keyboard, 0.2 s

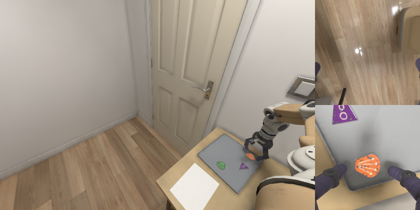R 546 620 403, 0 100 -1, -22 1 97, 55, tips 0 -36 146, 0 36 146. L -593 337 -292, 0 100 0, 87 0 50, 126, tips 0 75 146, 0 -74 147. Base. Head -30 35. Camera 677, 0 58 82, 100 0 0

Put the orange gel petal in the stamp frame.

R> d8 f7 w2 e2
